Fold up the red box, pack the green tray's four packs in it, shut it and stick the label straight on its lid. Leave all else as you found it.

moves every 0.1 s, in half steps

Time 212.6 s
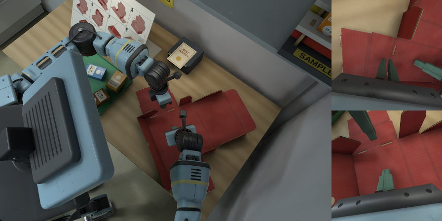C568 R519749329481586548595503532000e518693226 L509742353512598487538483409007e435694399

L466502598508502509537
L463506595510500512500
L471520573510500510500
L482536546507500507500
L492536522
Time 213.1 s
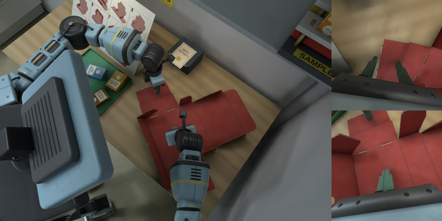C568 R519749329481586548595503532000e518693226 L500745376503600493538493408051e426695406

L499526506
L500516502
hold
hold
L507510493
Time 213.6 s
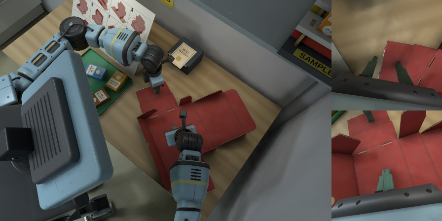C568 R519749329481586548595503532000e518693226 L500748377503600495539495408051e426696406

L511506484
L516504475e518496488
L515504473e518494488
L509504482
L506502489
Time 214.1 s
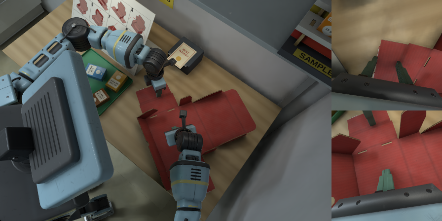C568 R519749329481586548595503532000e518693226 L501748374502600496539495408053e429695404

L506496491496500499500
L506488491493500497500
L508478488493502497500
L510472486491502496500
L511466482491502494500
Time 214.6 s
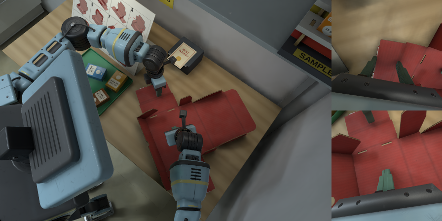C568 R519749329481586547595503532000e518693226 L502744373503600492539492408054e428694404

L514464477489502494500
L516466468489500494500
L516472468489500496500
L505488495498502498500
L493514526507502503500
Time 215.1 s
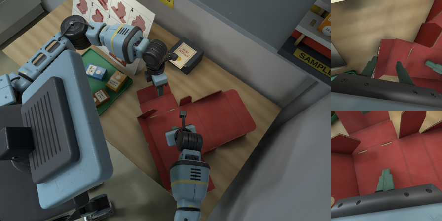C568 R519749329481586548595503532000e518693226 L503736370505599488539487409052e429692404

L489546537509500502500
L493566526504500501500e486522511
L499554506
L506524489
L509506482
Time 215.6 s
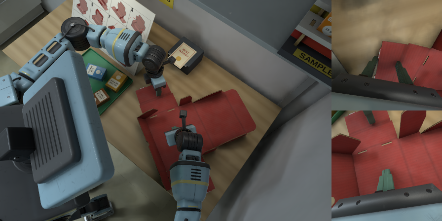C568 R519749329481586548595503532000e518693226 L502747374503600492539491408052e428696405

L507498484498500498500
L511486484489502496500
L512474479482502491500
L515464471475500488500
L518462464471500487472
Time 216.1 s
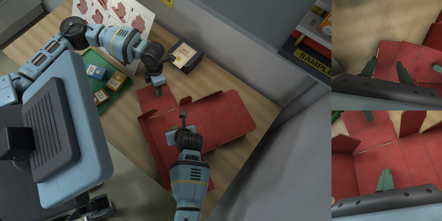C568 R519749329482586547595503532000e518693226 L503742371508598482539480410053e426696406

L518474464473502489500
L514488475480500492460
L505502495491500498461
L498508513502500502500
L498508511504500501500
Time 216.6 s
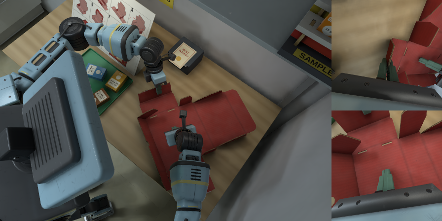C568 R519749329481586547595503532000e518693226 L504739368512595471537468413003e425697407

L502502502504500501500
L504486497509500502500e513478491
L507468493515500505500
L510458486520500508500
L512458479524500510500
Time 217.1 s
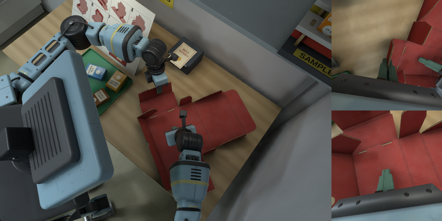C568 R519749329481586548595503532000e518693226 L505733365508598481538479410002e430691403

L517460470527500511500
L520462466529500513500
L521468459529500511500
L521476459526500509500
L519484462522500508500
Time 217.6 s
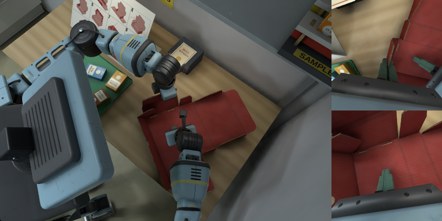C568 R519749329481586548595503532000e518693226 L509725355497600507538507408002e444681388

L518488466518500507500e534474445
L512492479e522484465
L507496493e506492489
L504496499500498498500e502498498
hold
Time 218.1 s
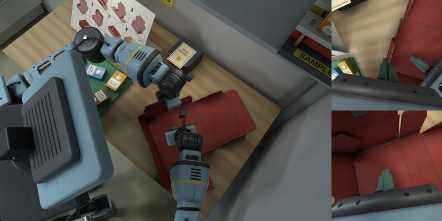C568 R519749329481586548595503532000e518693226 L511724350494599515538516409002e449679380

hold
L501496506498500498534
L492496530482500491500
L482492556467500486500
L476480568469498486500
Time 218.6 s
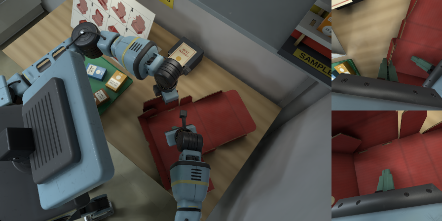C568 R519749329481586548595503532000e518693226 L510724354497600506538507408002e443682389

L478466553482500491495
L487462509495514493500
R500518492494504503500 L500480455500532492500e503486493
R503490475490522510500 L506494427502544489500e515490483
R503460453483540516500 L505506418502552487500e517498482
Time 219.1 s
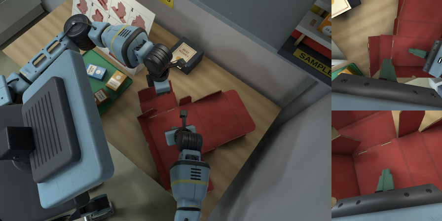C568 R518748327481587546596507526000e518692225 L507718354507600494518493402000e438680394

R497442442484550513500 L502516416501554485500e517508484
R489448433484554511500 L502520424501554485500
R485456430485556509500 L504524438503554485500
R484462428485556509500 L508530448505554485500
R480466426487556509500e479452445 L506538458506554487500
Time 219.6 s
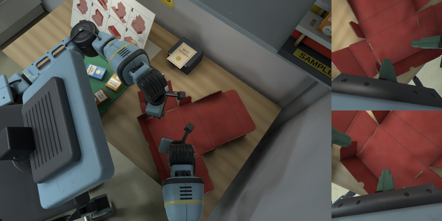C568 R516735309495592540595517475000e515678210 L508723334517598492467498406000e443684390

R474472426487556509500e477456445 L506542468504554487500
R463480426490556510500e475464446 L507546474503554485500
R455488425492554512500 L508546476505554485500
R447496423492554512500 L508548478506554487500
R443504423492554512500e482504448 L510548476506552487500
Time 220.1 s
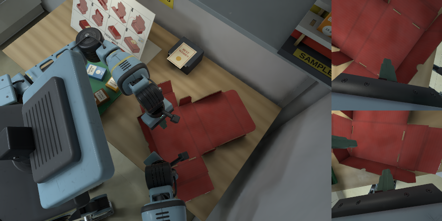C568 R505730288505595531568520429000e508669194 L510736327524596486425509435000e444692390

R453524436494546509500e490520457 L508554480504536491500
R468544451495534507500 L509556484503520495500e507524493
R488570470497520505500 L506550491
R502584487 L504536497500502498500
R506558497 L500520500
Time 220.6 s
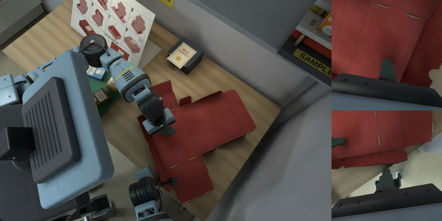C568 R498741277508596526545520413000e508677188 L512747323526595484415515450000e445698389

R504520499
R502502502
L500520500
R508500500
R537500491
